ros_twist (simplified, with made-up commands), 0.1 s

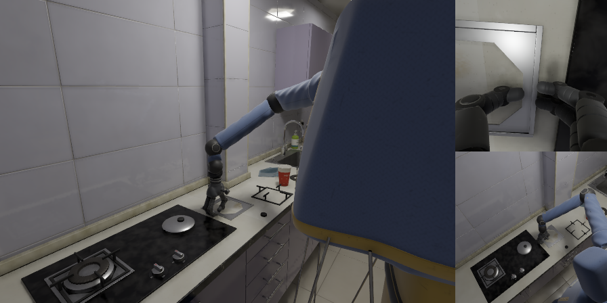R 663 -383 -5, 0 0 -100, 22 97 0, 19, tips 0 -23 159, 15 18 160, -15 18 160. Base. Camera 72 656 637, 43 -87 -25, -90 -44 -1

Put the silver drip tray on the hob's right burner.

twist: {linear: {x: 0.003, y: 0.001, z: 0.038}, angular: {x: 0.18, y: -0.08, z: 0.00}}
gripper: {position: 0.004}
thumb: {thumb_x: 0.000, thumb_y: 0.000, thumb_z: 0.000}
index: {index_x: 0.000, index_y: 0.000, index_z: 0.000}
middle: {middle_x: 0.000, middle_y: 0.000, middle_z: 0.000}
cmd_vel: {linear: {x: 0.000, y: 0.000}, angular: {z: 0.00}}
